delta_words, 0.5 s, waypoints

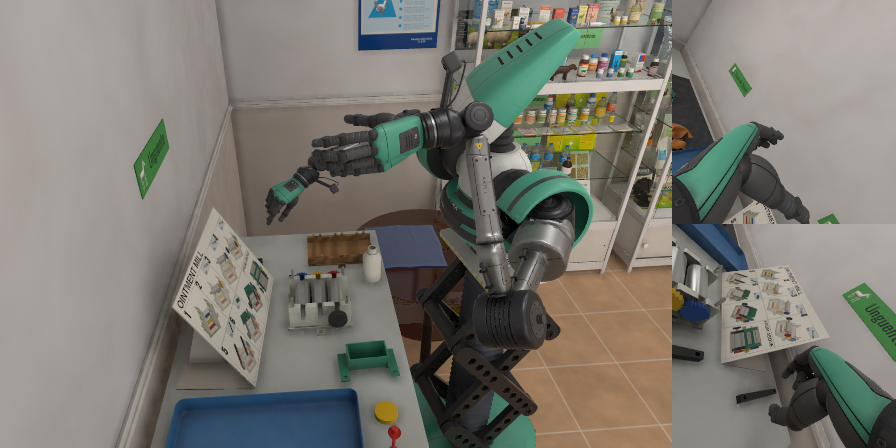R -203 831 1345, -46 89 -5, -53 -32 -79, 26, tips 15 20 125, 15 77 126, 6 44 74, -10 41 66, -21 39 60. L -6 314 774, -90 11 43, 43 -4 90, 96, tips 15 12 123, 21 -106 124, 4 -106 125, -13 -107 122, -28 -104 102. Base. Camera 986, -1 53 85, 100 2 0

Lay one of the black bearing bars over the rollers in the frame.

R left 37 down 19 near 6 tipaway 9 ccw 10 tipleft 2 close 24t502519496i503478496m500500497r500500498l500501497 L right 0 tipaway 0 B500500500
